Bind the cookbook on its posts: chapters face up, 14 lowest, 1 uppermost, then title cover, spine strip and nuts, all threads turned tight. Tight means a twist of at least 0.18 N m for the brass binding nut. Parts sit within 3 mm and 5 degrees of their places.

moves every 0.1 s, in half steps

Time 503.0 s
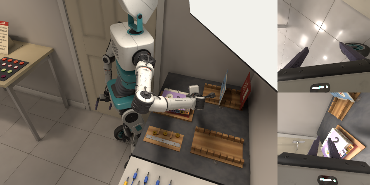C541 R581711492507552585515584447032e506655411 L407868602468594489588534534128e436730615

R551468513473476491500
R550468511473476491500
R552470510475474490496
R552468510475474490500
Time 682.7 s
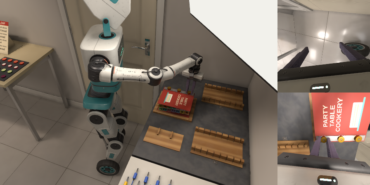C541 R585737517499600500418499557023e521671478 L396868619466594503594534496128e428729619

R502498499499528498500
hold
hold
R500500500500500500500
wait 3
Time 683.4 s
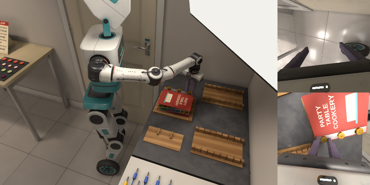C541 R585736517500600500426500567031e521671477 L396868619466594502594534496128e428729619

R500500500500450500500
R500500500500400500500
R499500498500384500500
R500500500500382500500
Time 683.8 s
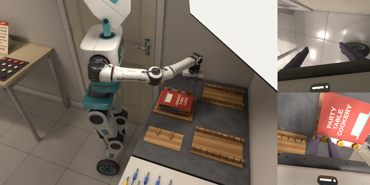C541 R585736517500600500401500515031e521671477 L396868619466594502594534496128e428729619

R500500500500382500500
R500500500500382500500
R500500500500382500500
R500500500500382500500
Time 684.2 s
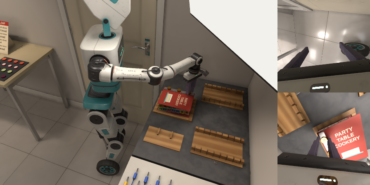C541 R585737516500600500427500432031e521670477 L396868619466594502594534496128e428729619

R501500502500382500500
R500500500500382500500
R500500500500382500500
R500500500500382500500
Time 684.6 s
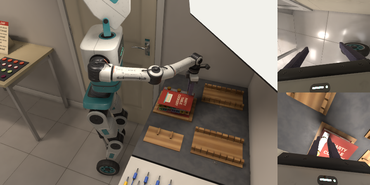C541 R585737517500600500508500400031e522669477 L396868619466594502594534496128e428729619

R500500500500382500500
R500500500500382500500
R500500500500382500500
R500500500500382500500
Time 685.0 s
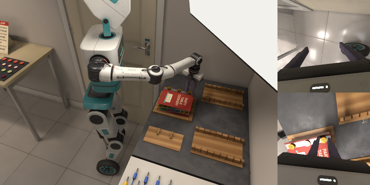C541 R585737517500600500576500435031e522668476 L396868619466594502594534496128e428729619

R500500500500382500500
R500500500500382500500
R500500500501382502500
R500500500501382502500
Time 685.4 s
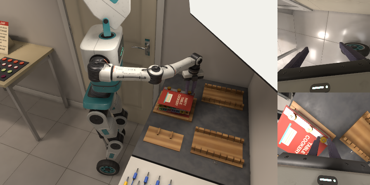C541 R585737517500600500596500529031e522667476 L396868619466594502594534496128e428729619

R500500500500382500500
R500500500500382500500
R500500500500382500500
R501500502500382500500
